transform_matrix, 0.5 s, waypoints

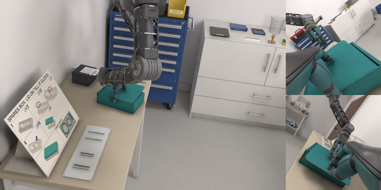R -30 -103 105, 23 36 -90, 53 73 43, 0, tips 15 43 123, 25 51 125, 6 51 125, -10 41 60. L 75 39 71, -12 -15 -98, 58 79 -19, 96, tips 15 10 124, 24 -104 125, 6 -104 125, -10 -40 66. Base. Camera 351 1560 1017, -22 -83 -52, -97 21 9
right matrix: -0.817 0.527 0.233 -0.030 0.576 0.733 0.361 -0.103 0.019 0.430 -0.903 0.105; gripper: 0.000; thumb: 0.015 0.043 0.123; index: 0.025 0.051 0.125; middle: 0.006 0.051 0.125; ring: -0.010 0.041 0.060
left matrix: -0.805 0.581 -0.118 0.075 0.593 0.790 -0.154 0.039 0.004 -0.194 -0.981 0.071; gripper: 0.096; thumb: 0.015 0.010 0.124; index: 0.024 -0.104 0.125; middle: 0.006 -0.104 0.125; ring: -0.010 -0.040 0.066
base: 0.000 0.000 0.000

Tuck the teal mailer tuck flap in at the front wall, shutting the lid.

right matrix: -0.815 0.530 0.233 -0.025 0.579 0.732 0.359 -0.100 0.020 0.428 -0.904 0.101; thumb: 0.016 0.044 0.123; index: 0.024 0.050 0.125; ring: -0.010 0.041 0.061
left matrix: -0.805 0.581 -0.117 0.075 0.593 0.791 -0.152 0.038 0.004 -0.192 -0.981 0.071; gripper: 0.095; middle: 0.007 -0.104 0.125
base: 0.000 0.000 -0.001
